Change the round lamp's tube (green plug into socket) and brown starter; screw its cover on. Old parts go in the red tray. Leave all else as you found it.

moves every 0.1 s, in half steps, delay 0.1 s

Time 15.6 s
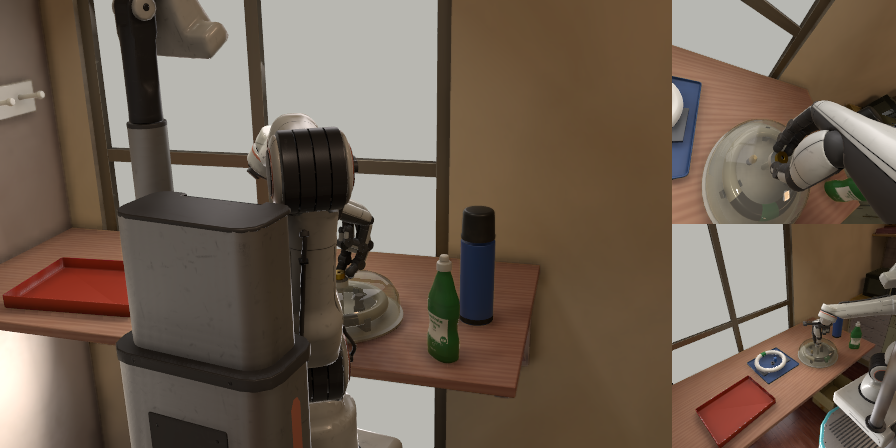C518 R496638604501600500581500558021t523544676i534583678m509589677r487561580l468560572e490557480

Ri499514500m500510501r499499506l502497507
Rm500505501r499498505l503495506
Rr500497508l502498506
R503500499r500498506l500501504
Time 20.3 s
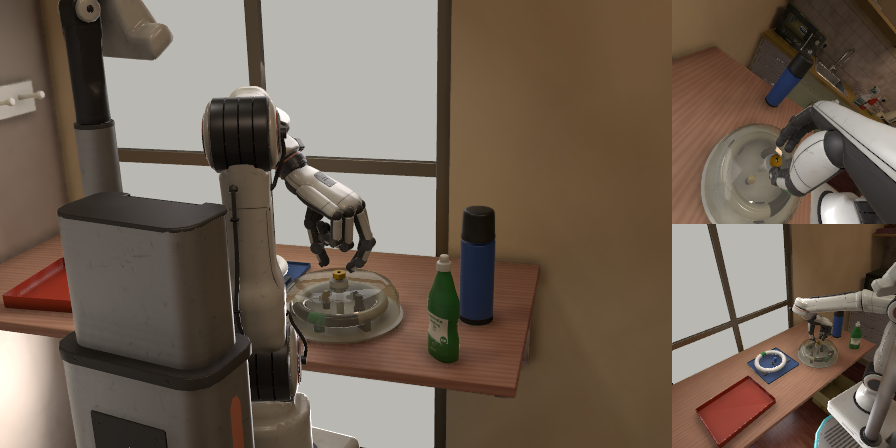C518 R497632604500600500593500463040t522536676i533597678m509597678r486557593l470555584e464551509

R530500495 B494515500
R534500497 B494515500
R534498497 B494515500
R534498497500500500500 B494516500
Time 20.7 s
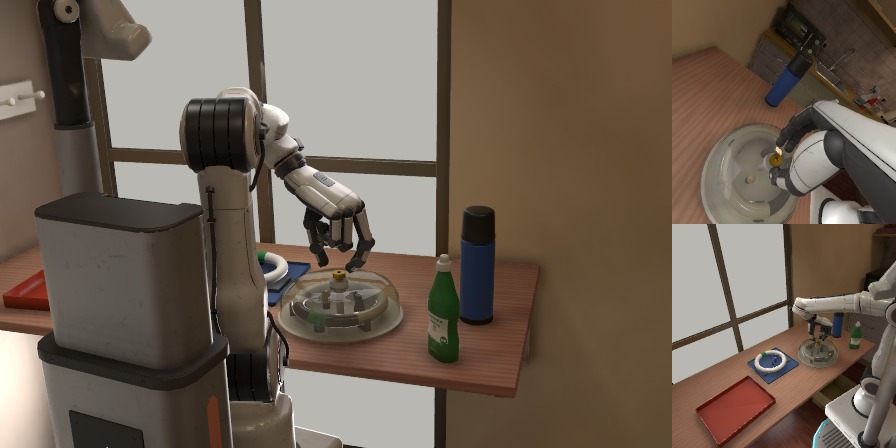C518 R497632604500600500593500463040t522536676i533597678m509597678r486557593l470555584e457551510

R534498497 B494516500
R534500497 B494516500
R535500495 B494516500
R535500495 B493517500
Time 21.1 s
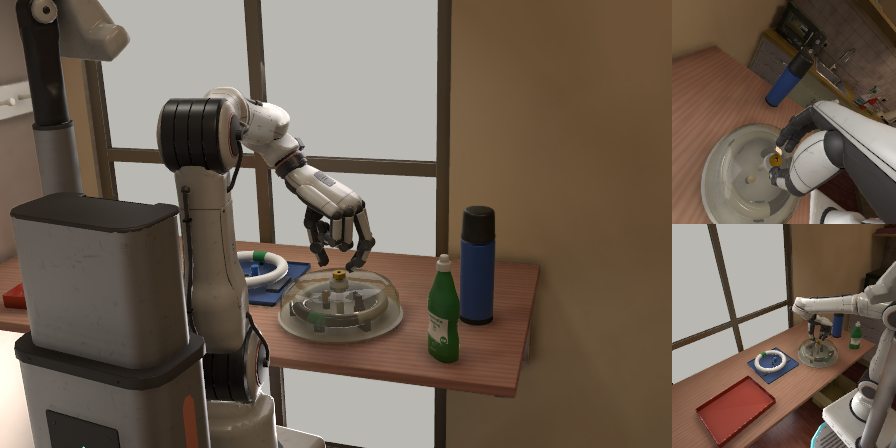C518 R497632604500600500593500463040t522536676i533597678m509597678r486557593l470555584e449551511

R534498497 B493516500
R534498497 B494516500
R534500497 B494516500
R534500497 B494516500
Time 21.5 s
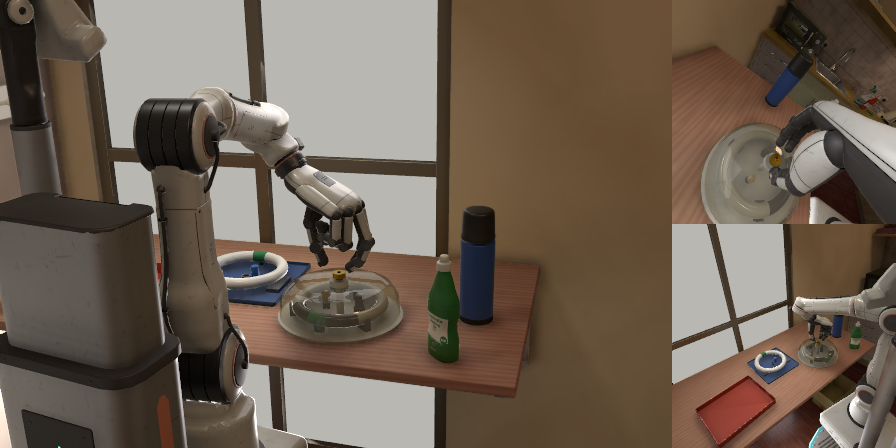C518 R497632604500600500593500463040t522536676i533597678m509597678r486557593l470555584e441551512

R532498496 B494516500
R535500495 B494516500
R534500497 B493516500
R534500497 B494515500
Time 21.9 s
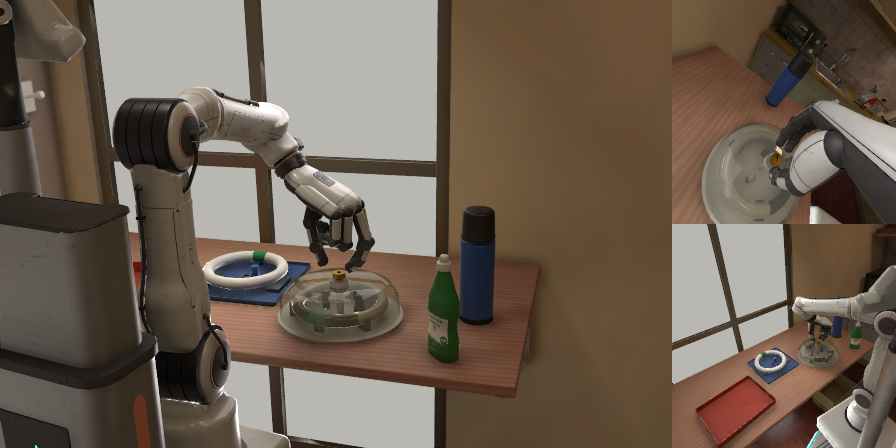C518 R497632604500600500593500463040t522536676i533597678m509597678r486557593l470555584e434551514

R530498495 B494515500
R529498497 B494515500
R529498497 B494515500
R529500497 B495514500
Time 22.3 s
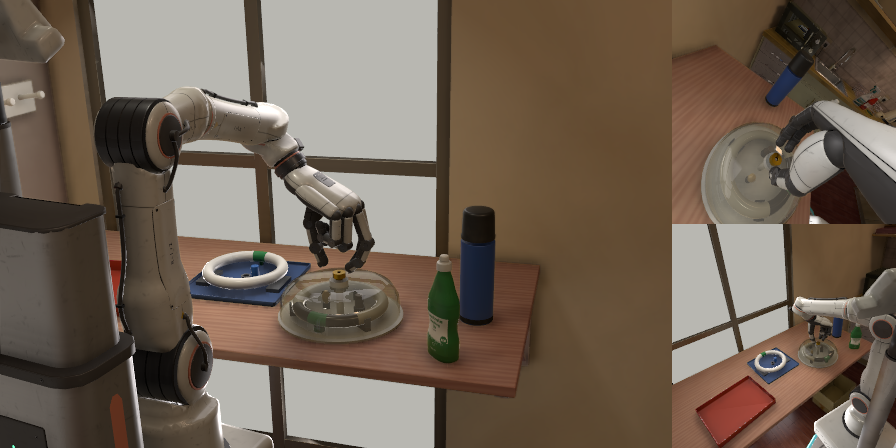C518 R496632604500600500593500463040t522536676i533597678m509597678r486557593l470555584e427551516

R529500497 B495513500
R528500496 B495512500
R526500495 B495512500
R525498497 B495512500
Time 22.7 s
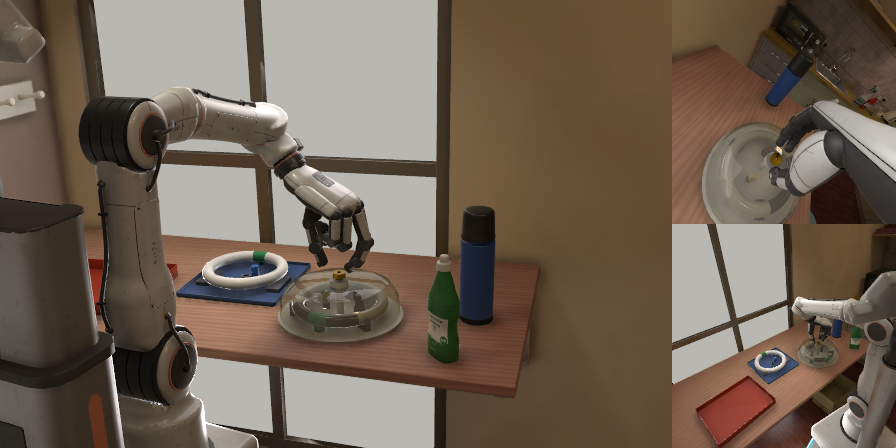C518 R497632604500600500593500463040t522536676i533597678m509597678r486557593l470555584e422551518

R523498497 B496512500
R523498497 B496511500
R520500498 B496510500
R520500498 B496509500
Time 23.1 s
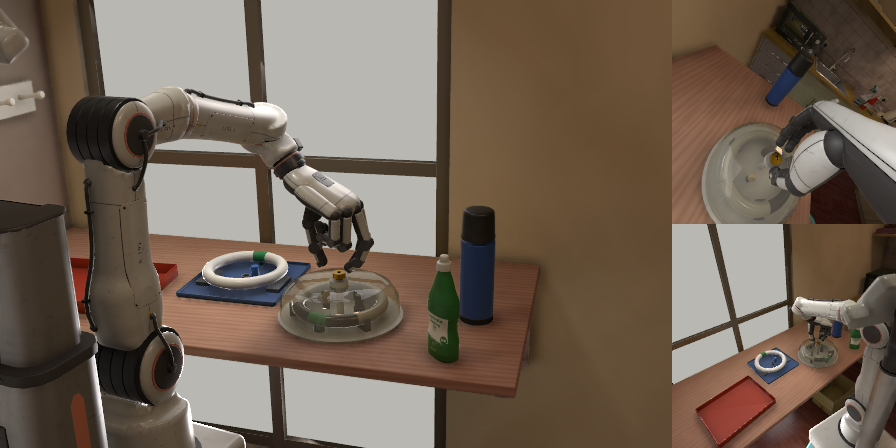C518 R496632604500600500593500463040t522536676i533597678m509597678r486557593l470555584e418551520

R519500497 B497509500
R516498498 B497508500
R516498498502500501500 B497507500
R514498497 B497506500
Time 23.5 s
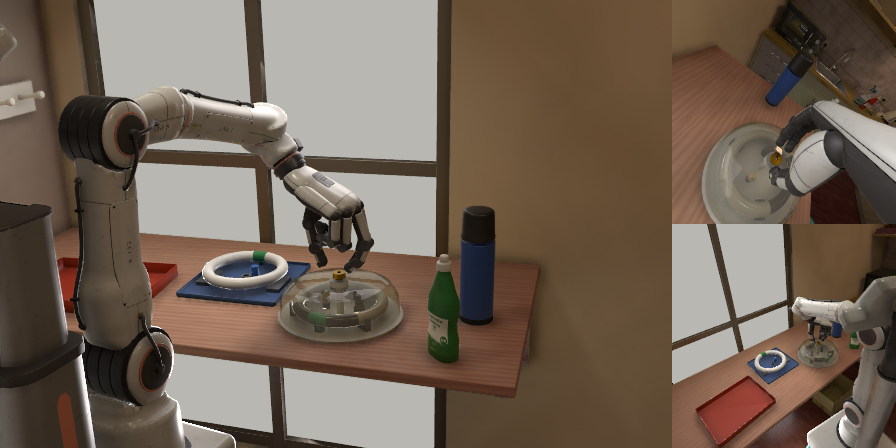C518 R496632604500600500593500463040t522536676i533597678m509597678r486557593l470555584e415551522

R512500496 B498506500
R510500498 B498506500
R509498499 B498505500
R507498499 B498503500
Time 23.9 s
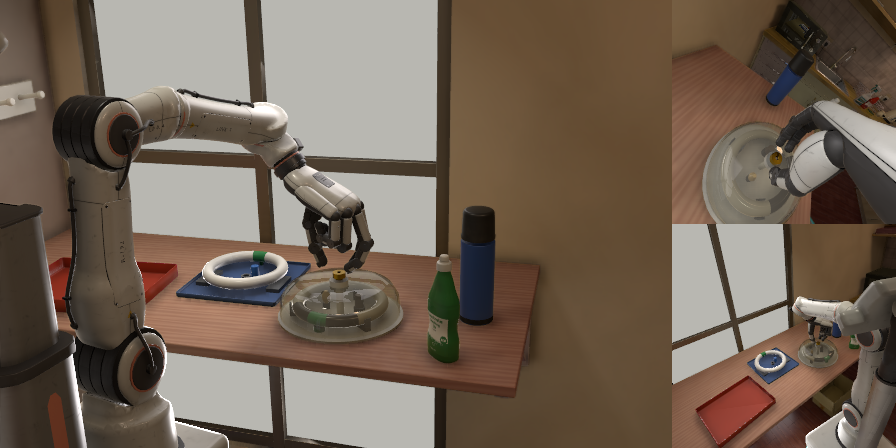C518 R496632604500600501593500463040t522536676i533597678m509597678r486557593l470555584e412551523

R505500498 B499502500
R505500498 B500502500
hold
hold
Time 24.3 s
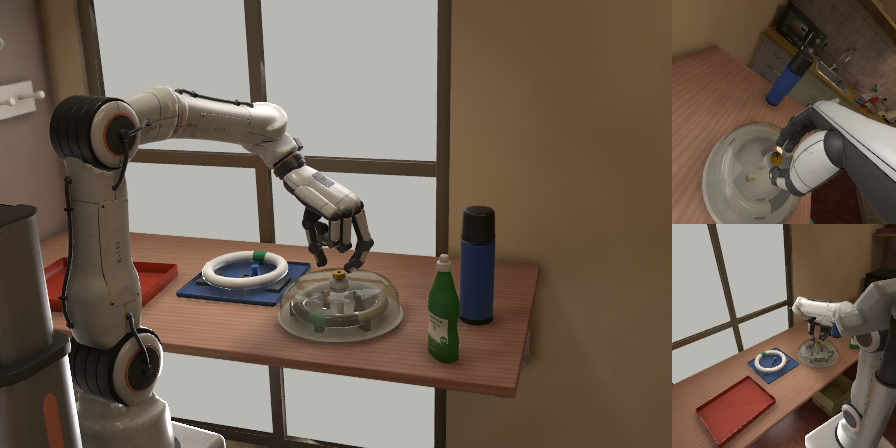C518 R496632604500600501593500463040t522536676i533597678m509597678r486557593l470555584e412551523

hold
R503502499500514500500i500501500
R505506498500528500500t500504499i500499500m500497499r500500499l500500499
R505508498500534500500t500501500m500499500r500500501l500500501
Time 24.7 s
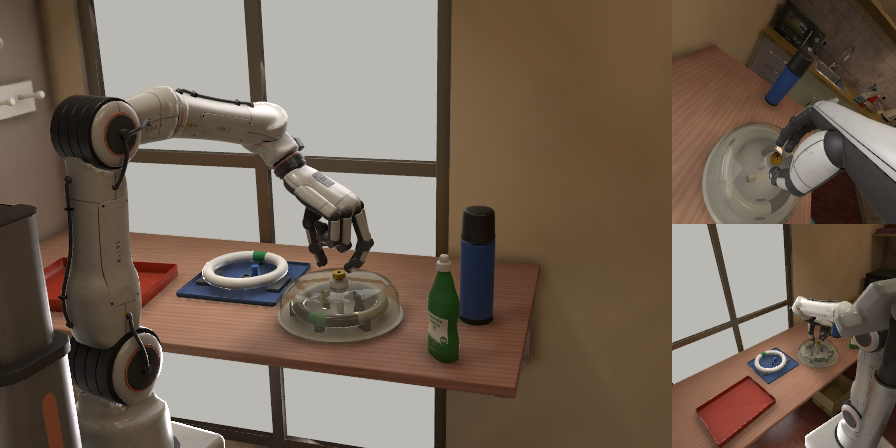C518 R497633604500600501590500456040t522536676i533597678m509597678r486557593l470555584e414552526

R503508497498534499500t500504500m500498500r500500499l500500499
R504508500498534499500t500509498i500496499m500496499r500501496l501501497
R503510499499532502500t499499500i500500501m500501500r499500500l501500500
R503510499499534502500t499496501i500501501m500502501r500500502
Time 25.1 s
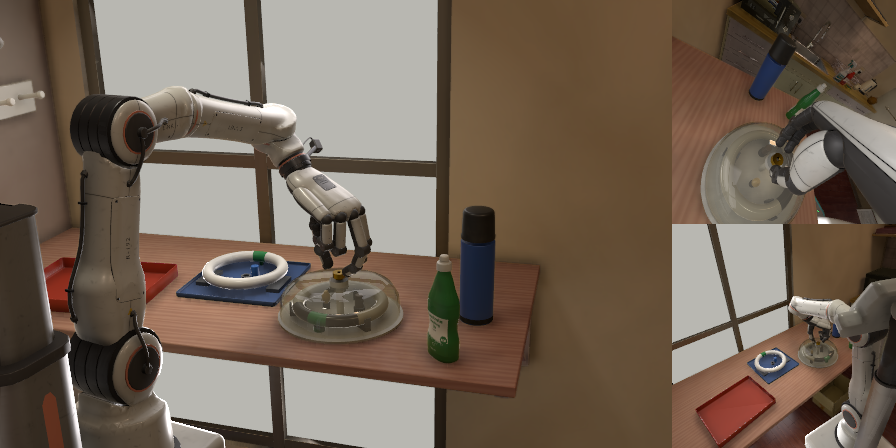C518 R498635604500600501576500435030t522543675i533594677m509594677r486558591l470556582e418553534

R501510498498534499500l500500502
R500512500498534499500r500500501
R500510500500530500500
R501506498499518502500
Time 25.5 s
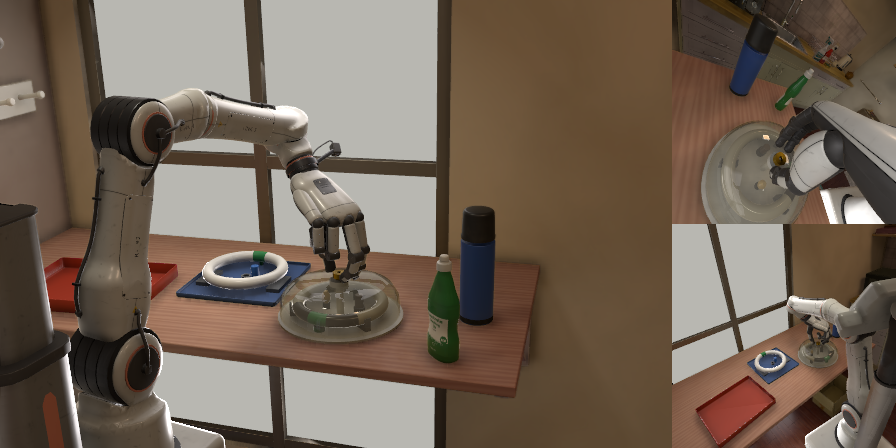C518 R498637604501600500557500418038t521537677i533596678m509597678r486557594l470556585e423555541

R499500497499506502500
hold
hold
R501500498
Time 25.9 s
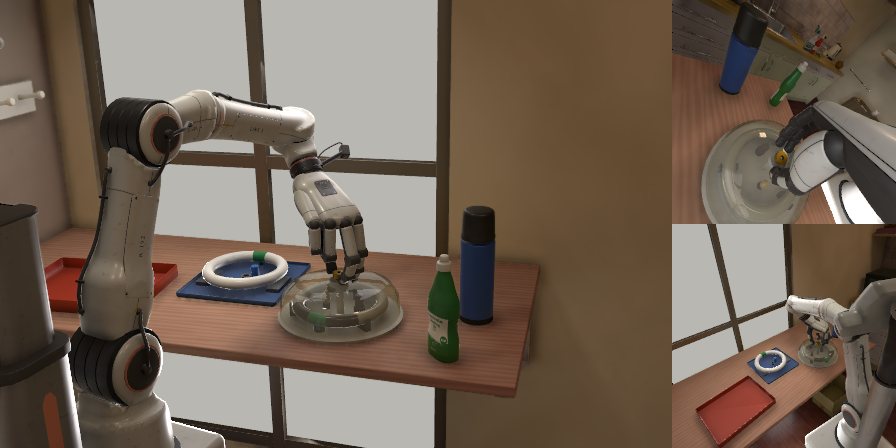C518 R498638604500600500553500415038t521537677i533596678m509597678r486557594l470556585e423556542

hold
Rt501505500i500494500m500494500
hold
Rt500505500i500493499m500494499
Rt500504500i500493499m500494499
Rt500504500m500494500
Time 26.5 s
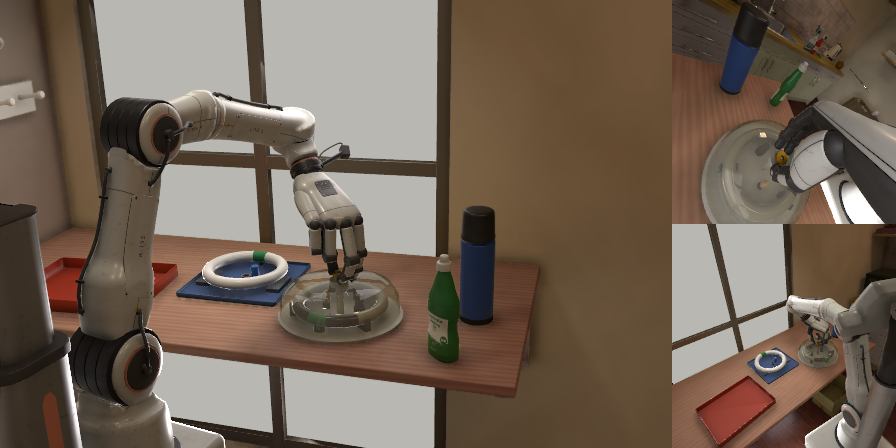C518 R498638604500600500553500415026t521542677i533589678m509590678r486557594l470556585e424556542

Rt500504500i500496500m500501500
Rt500501500i500496501m500502500
Rt500499500
Ri500495500
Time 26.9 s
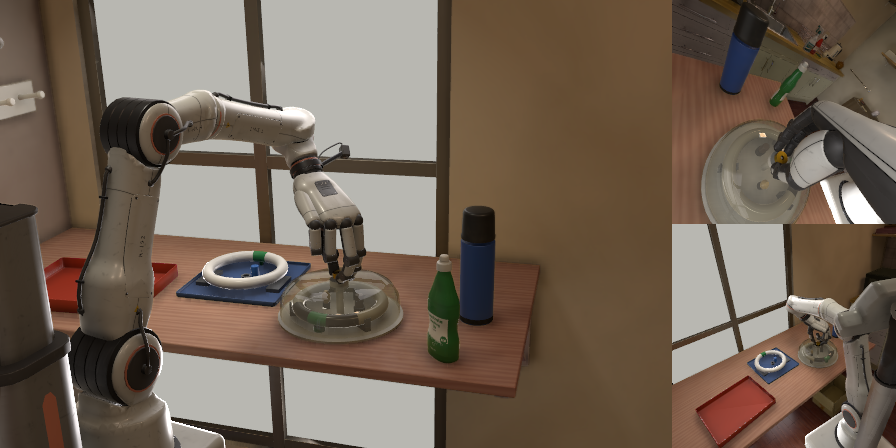C518 R498638604500600500553500415020t522545677i534583679m509589678r486557594l470556585e424556542

Rt500504499i500498499m500498499
Rt500509498i499496498m500496499r500500497l500500498
Rt501510498r500500496l501500496
Rt501508498m500497499r500500496l501501496
Rt501509497i499495498m500496498r500500496l501501496
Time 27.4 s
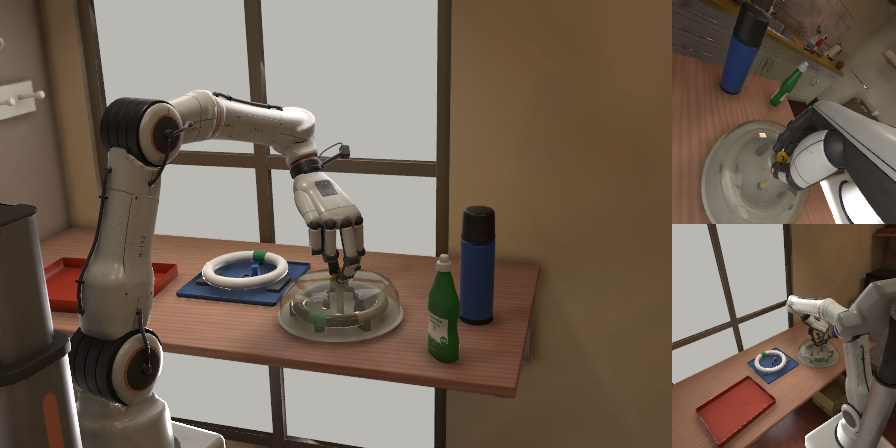C518 R498638604500600500553500415018t521546677i534582678m509588678r486557591l470556582e424556542

Rt501511497i499494498m500495498r500500496l501501496
Rt501512497r500501496
Rr500501496l500501497
Rr500501496l500501497
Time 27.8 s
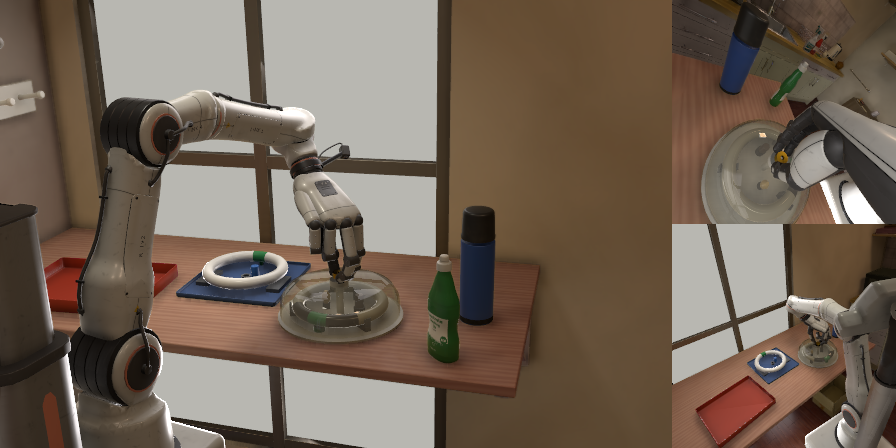C518 R498638604500600500553500415017t521546676i534581678m509588677r486557586l470557577e424556542

Rr499501496l500501497
R499498497
R497498497r499502498l500501498
Rt501512497i499493498r500502498
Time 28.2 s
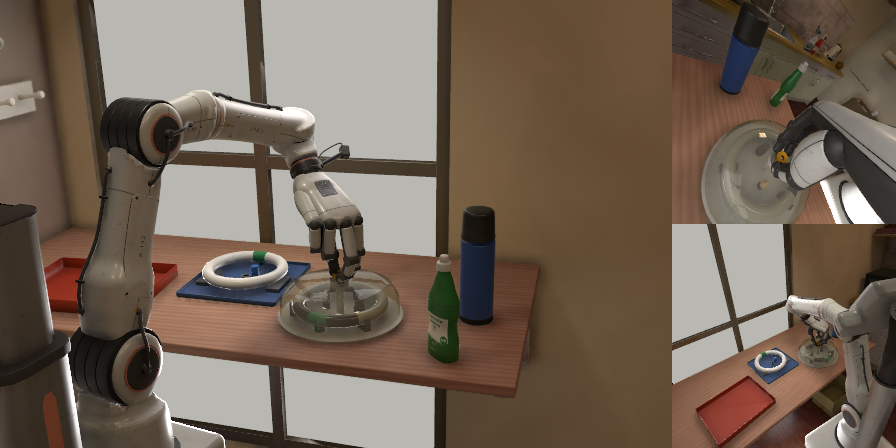C518 R498638604500600500553500415016t522547676i534582678m509586677r486558581l469558574e423556542

Rt501514496
Rt501516495i498491497m500495498r500502499
R499498497500494500500
R500498496500458500500
R498498495502420501500m499495498
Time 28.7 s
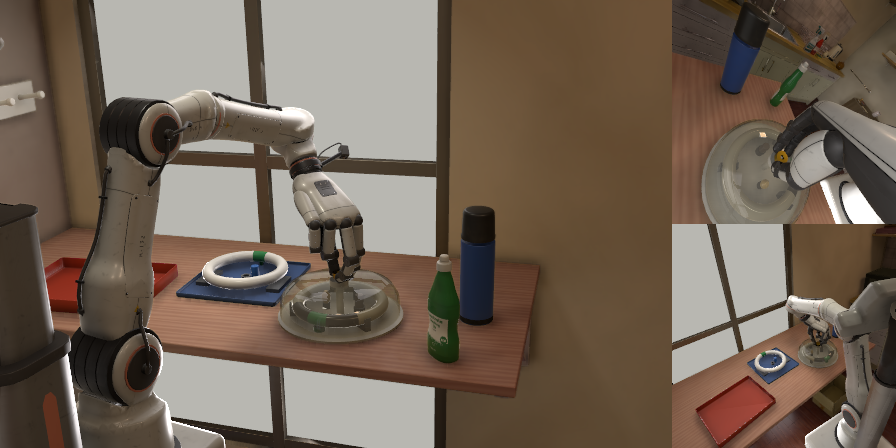C518 R498638604500600500558500418015t522547676i534581678m509586677r486561580l469559573e421554539

R498498495502402501500
R498500495502398501500
R496500494502400501500
R496500494504404500500
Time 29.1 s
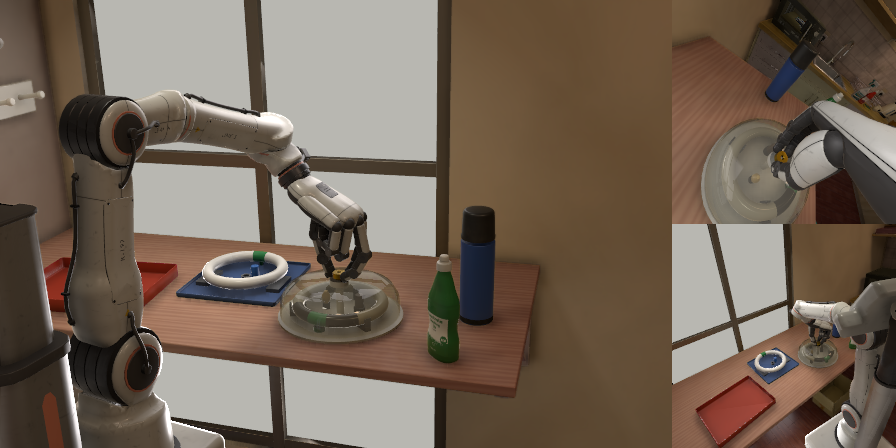C518 R497638604499600499597501477015t523547676i534582678m508585676r486561580l469559573e410551519

R496502494504418500500
R497502492504434500500
R498502495502444501500
R498502495502448501500t499515496
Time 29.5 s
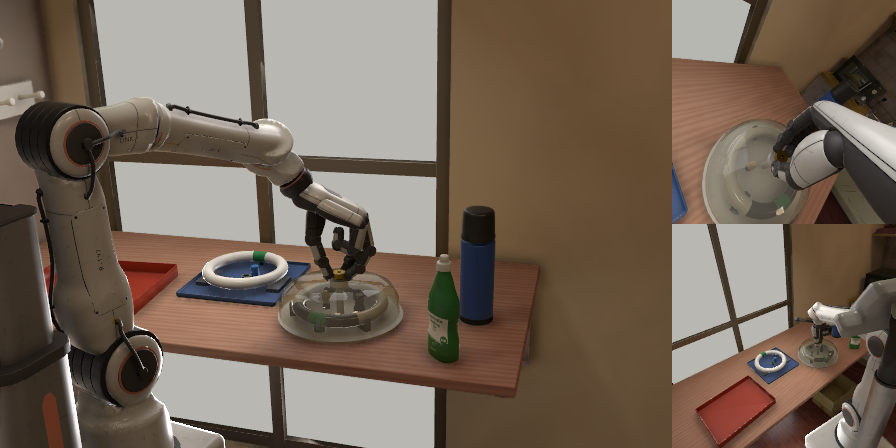C518 R497637604499600500594501533015t523548676i534582678m508585677r486561580l469559573e402552510

R498502495502452501500
R498502495502454501500
R500502496502456501500
R500502496503456503500
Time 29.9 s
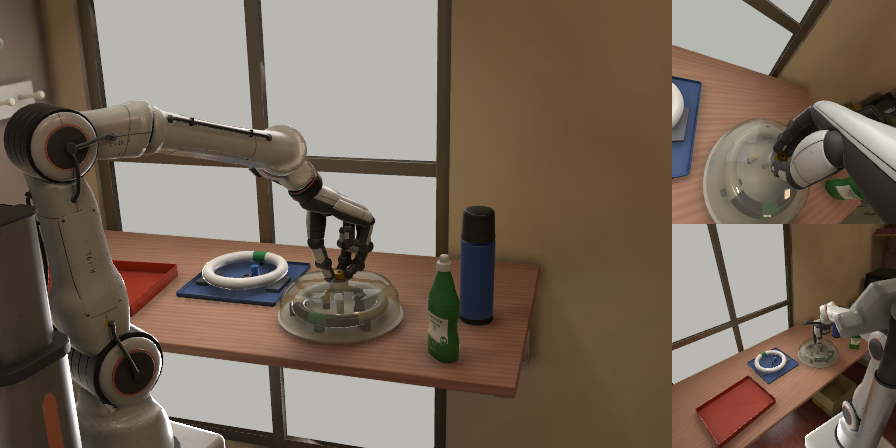C518 R497637603500600499577500564015t522548676i534583678m508586677r486561580l469559573e400552510

R500502496501454503500
R500502496501454503500
R499502497502454501500
R501502498502452501500
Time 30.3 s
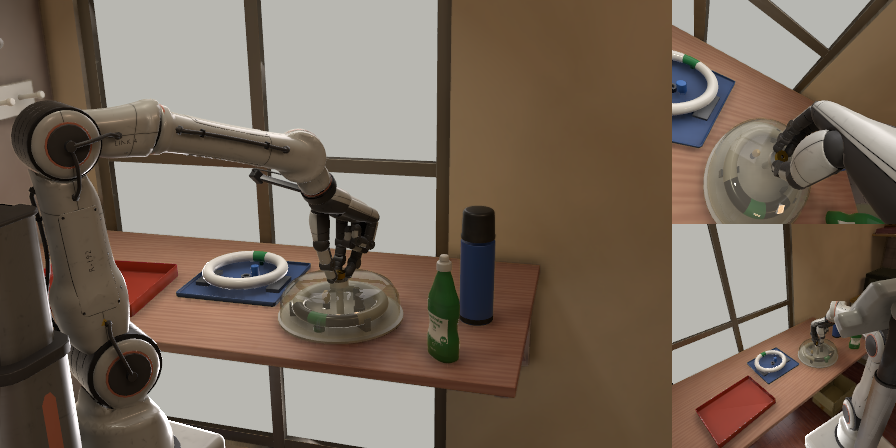C518 R497637603500600499551501586015t522548676i534583678m508586677r486561580l469559573e403552514

R501500498503458503500
R501500498503476503500
hold
hold
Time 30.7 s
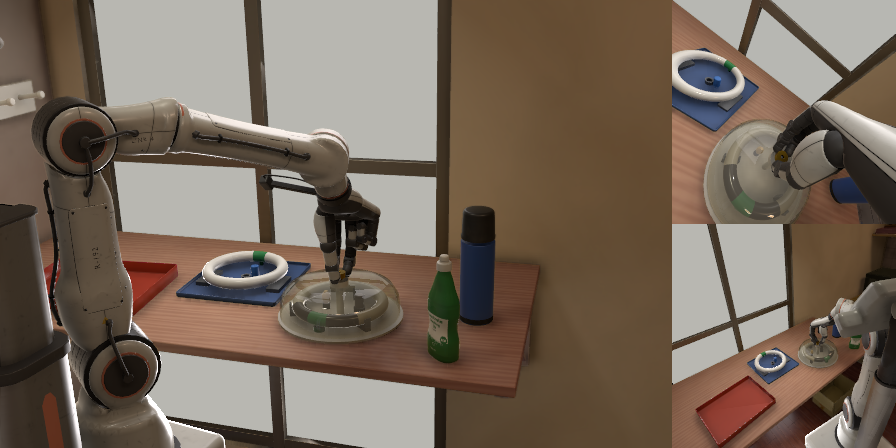C518 R497637603500600501529499596015t521548676i534582678m508586677r486561580l469559573e407551517

Rt499511497i498491497m500497499l500500499
Rt499509497i498492497
R500500500500492500500
R501500498500466500500t500511497
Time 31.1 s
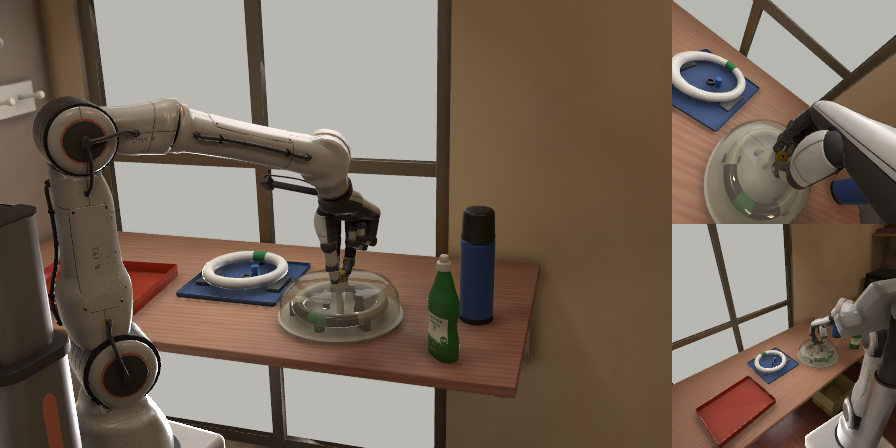C518 R497637603500600501528499596015t520547676i534582678m508586677r486561580l469559572e407551517

R501500498500442500500t501514496i499492497m500496499
R503500499499428502500t501515495i498491497m500495498
R503498499499420502500i498490497
R503498499501418503500
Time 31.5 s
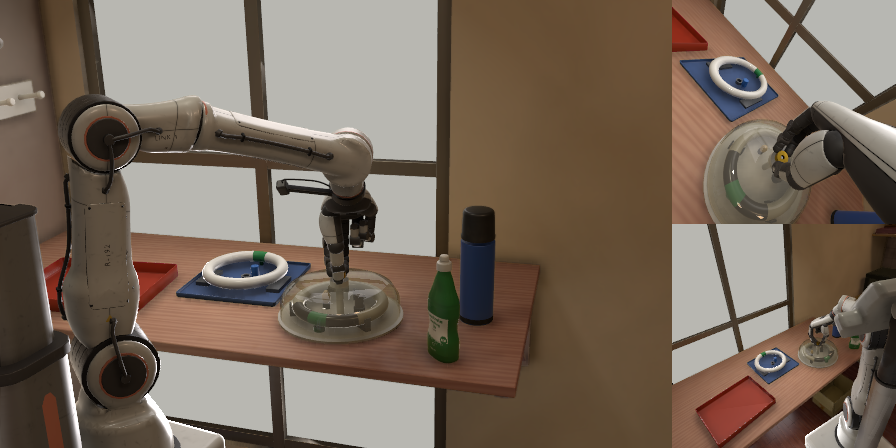C518 R497638602501600500485500599015t520548676i534582678m508586677r486561580l469559572e420552524

R503498499501416503500
R504498502500418504500
R504496502498420504500
R502496501498446504500
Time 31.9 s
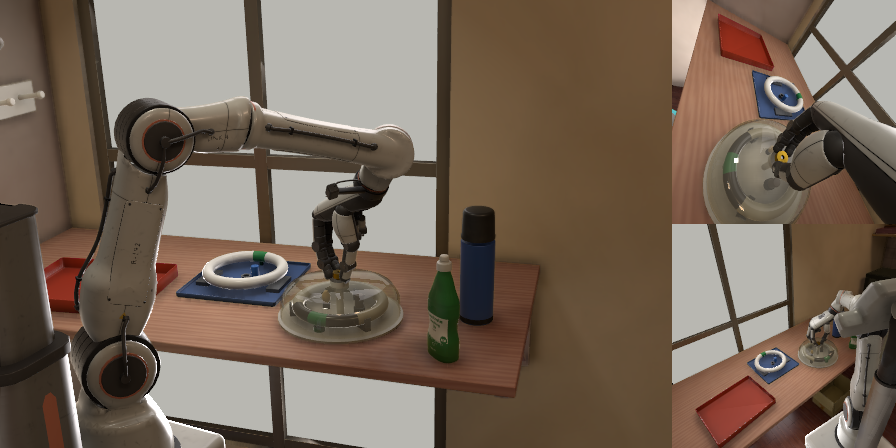C518 R498638602501600501430500572015t521547676i534582678m508586677r486561580l469559572e437557534

R501498503499478502500
R499496502499496502500
R499496502
R498498499500500500500
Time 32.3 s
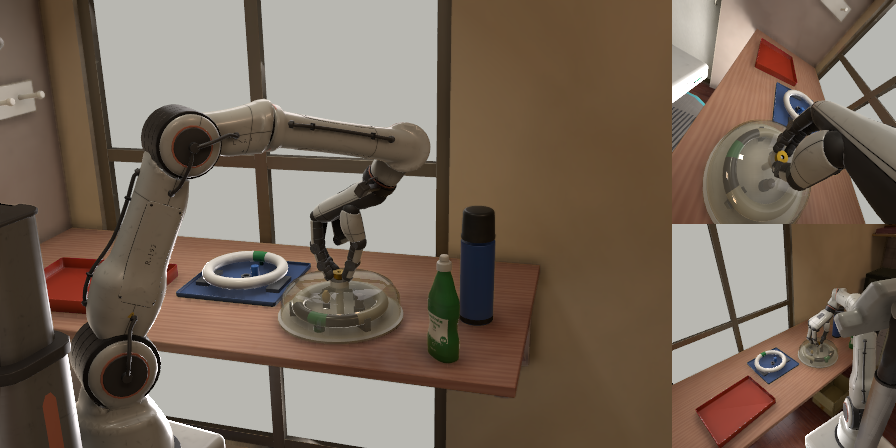C518 R498638602500600500419500559015t521547676i534582678m508586677r486561580l469559572e440559536

hold
R500498500
hold
R498498499
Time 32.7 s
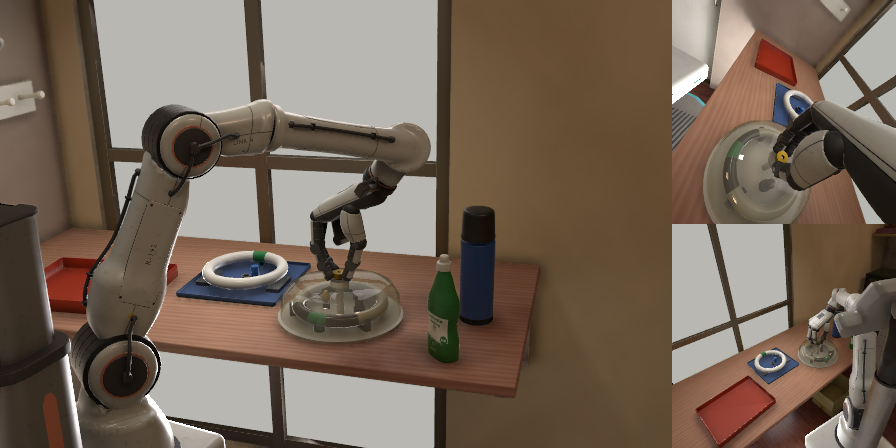C518 R498638602500600500419500559015t520547676i534581678m508586677r486561580l469559572e440558536

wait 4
R500498500t501508498i499495498m500497499
R499496502500502500500t500501500i500499500m500499500
Rt500499500i500501500m500501500
R500498500500508500500t500499500i500502500m500502500
R499500497498540499500t500499500i500502500m500503500
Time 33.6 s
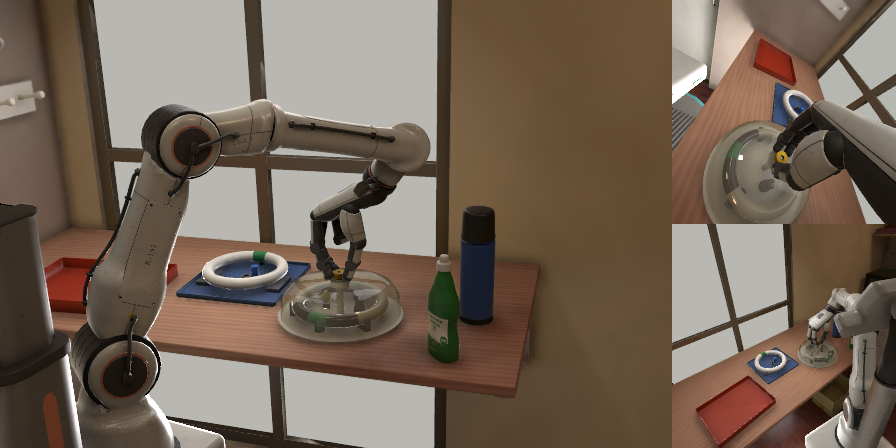C518 R498638602499600500421500561019t521545676i534583678m508587677r486561580l469559572e439558536

R497500497498574499500t500498500i500503500m500503500
R497498497501590498500t500493500i500510500m500507501r500499502l500499502
R499498497501592498500t500495500i499512499m500508501r501497508l501497507
R496498498500586496500i500507499m500504500r500498505l500498505
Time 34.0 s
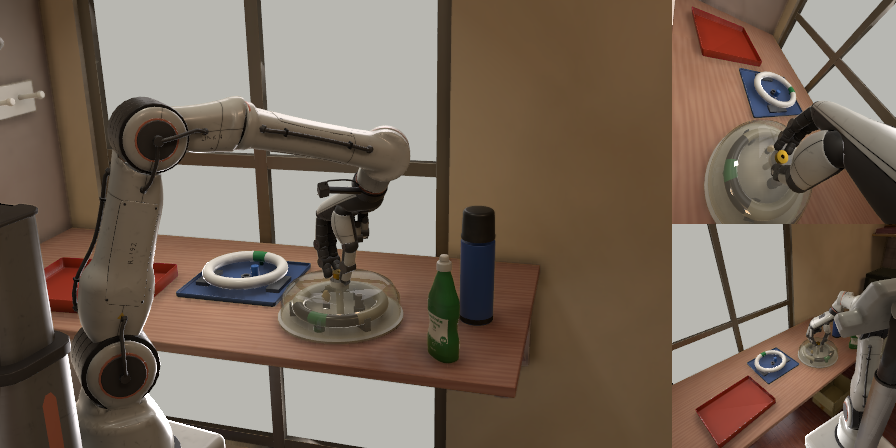C518 R498638602498600499470500595032t521540676i534593678m509594678r486560583l469557575e425553526

R496500498500580496500i500501500m500499500r500496506l501498508
R496498498502574496500t501500500r500497505
R499498497502566496500l501499506
R498498499500558496500r500500503
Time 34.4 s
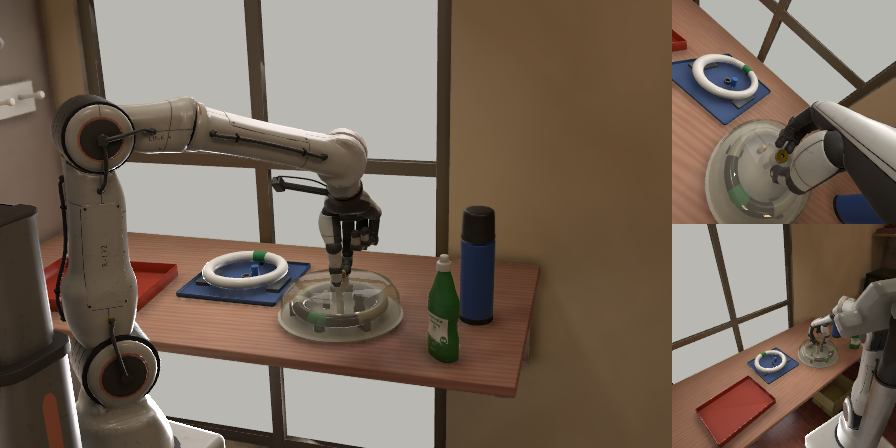C518 R498638602498600500524501597033t521540676i534594678m508594678r486556590l469555583e409551518

R498500499500554496500r500501502l501500502
R498500499500550496500r500501502
R499500497499548497500r499501502
R499500497497544497500
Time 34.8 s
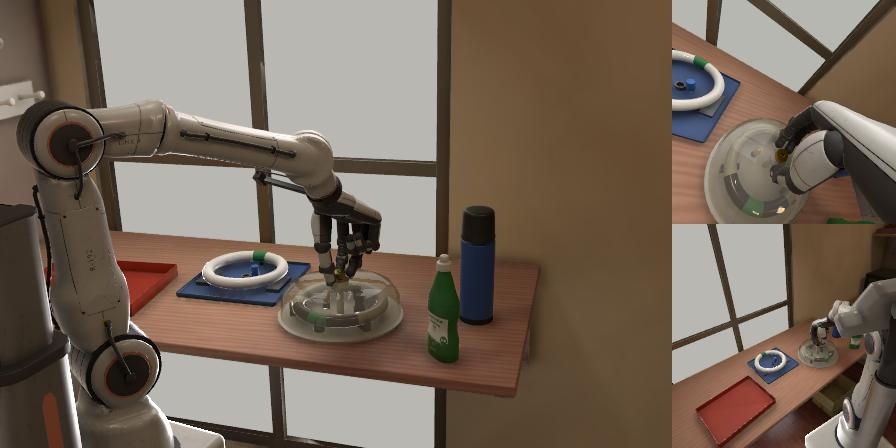C518 R497638602498600500560501580033t521540676i534594678m508593678r486557593l470555585e401552513

R498498499497544497500
R500498500499544497500
R500500500499544497500
R500500500497546497500
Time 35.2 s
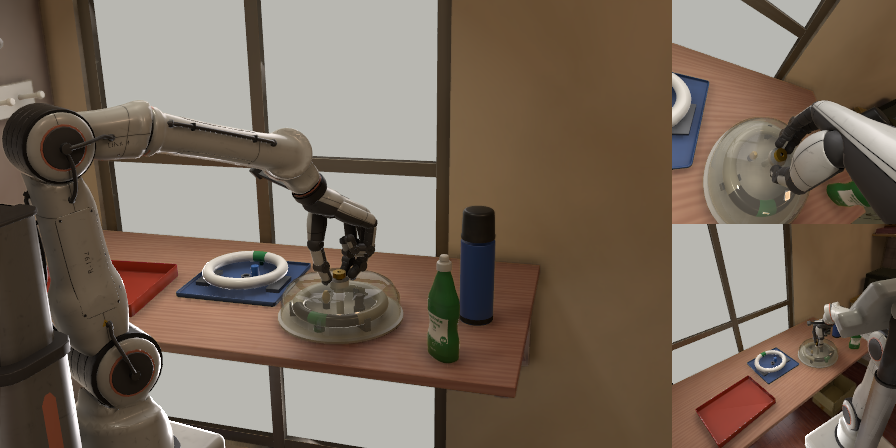C518 R497638602499600501583501556033t521540676i534594678m508593678r486557593l470555585e400552510

R500498500497548497500
R502498501498548499500
R503498499498554499500
R501498498496566498500
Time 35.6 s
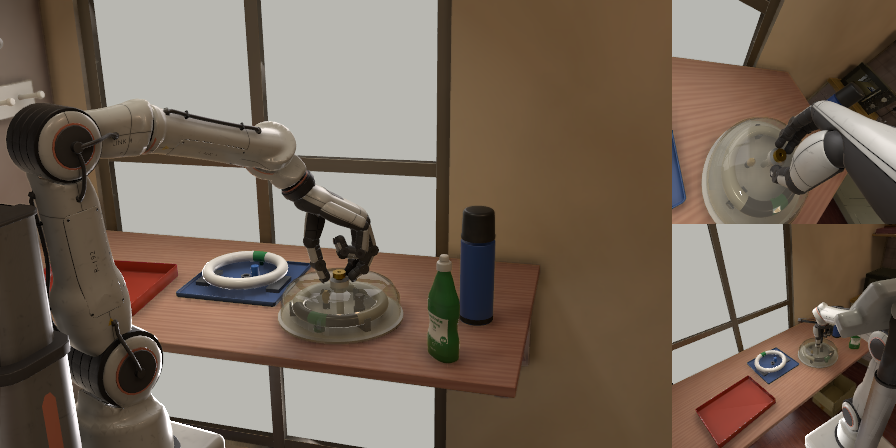C518 R497638602499600501598501522033t521540676i534594678m508593678r486557593l470555585e403552511

R500498500496578498500
R501500503496588498500
R502500501496596498500
R502500501496598500500
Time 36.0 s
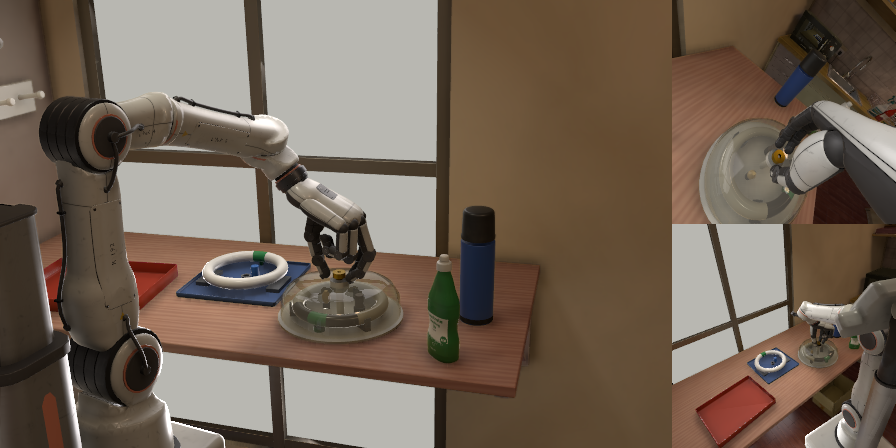C518 R497637602500600502591501458033t521540676i534594678m508593678r486557593l470555585e413551524

R501500503496600500500
R499500502496602500500
R499502502496592500500
R500502500497558503500
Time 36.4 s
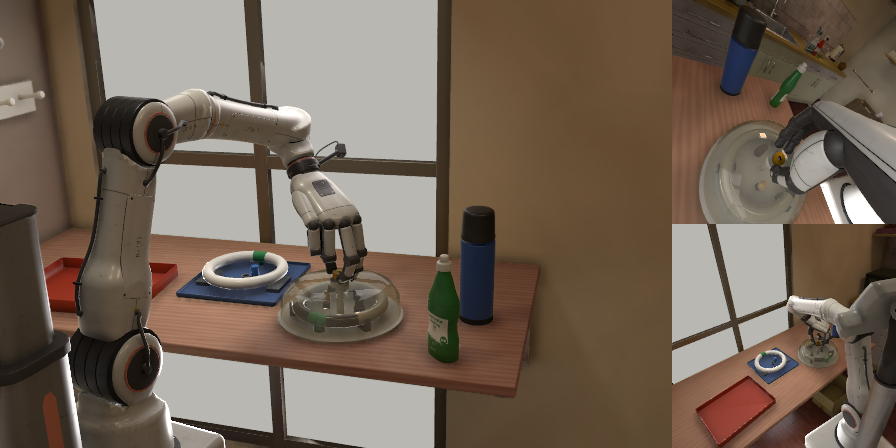C518 R497637603502600501539500408033t521540676i534594678m508593678r486557593l470555585e425556544

R500502500498520504500
R499500497
hold
hold
hold
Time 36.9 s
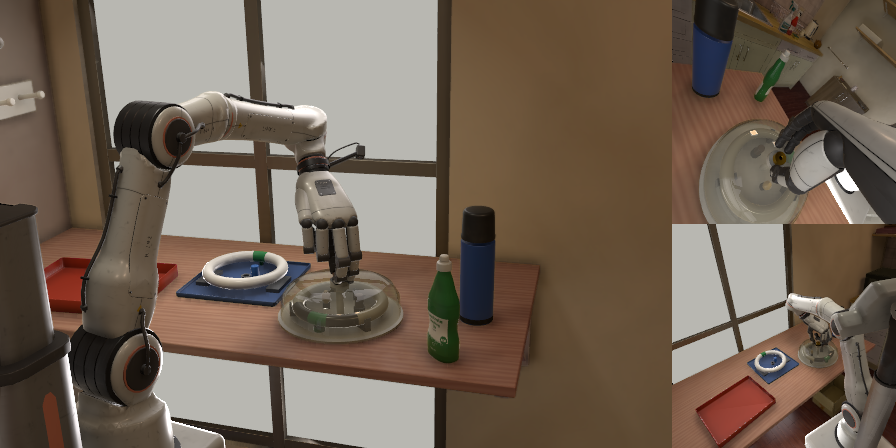C518 R497638603500600500531500405033t521540676i534594678m508593678r486557593l470555585e427558547

Rt500504500i500495500m500496500
hold
Ri500495500m500496500
Rt500499500i500495500m500496500
Ri500495500m500496500
